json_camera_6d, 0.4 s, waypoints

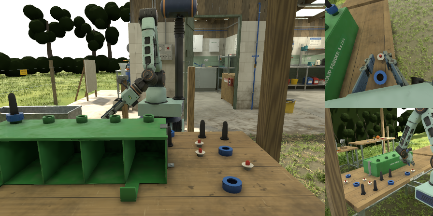R -267 44 1003, -74 67 0, -19 -21 96, 34. Base. Camera 350, -1 -98 -21
{"arm": {"position": [-0.267, 0.044, 1.003], "rotation": [-0.644, -0.712, -0.280, -0.188, -0.207, 0.960], "gripper": 0.034}, "base": [0.000, 0.000, 0.000]}

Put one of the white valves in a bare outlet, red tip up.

{"arm": {"position": [-0.269, 0.049, 1.004], "rotation": [-0.648, -0.711, -0.272, -0.177, -0.207, 0.962], "gripper": 0.034}, "base": [0.000, 0.000, 0.000]}
